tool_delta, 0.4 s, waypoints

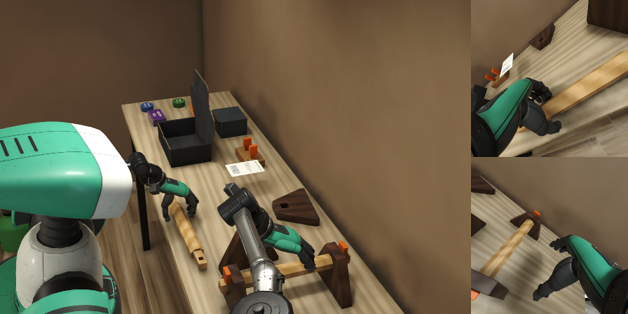R 101 819 911, 0 100 -1, 95 0 31, 96, tips 15 -12 123, 21 106 124, 4 106 125, -13 107 122, -28 104 102. L -169 995 1336, 0 100 -1, -94 0 -35, 58, tips 15 -10 124, 21 -83 125, 4 -83 125, -12 -84 122, -28 -86 109. Base. Camera 1022, 0 51 86, 100 0 0

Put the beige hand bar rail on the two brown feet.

R500500500 L500500500500500500490t500495500i500505500m500505500r500505500l500506500 B500500500
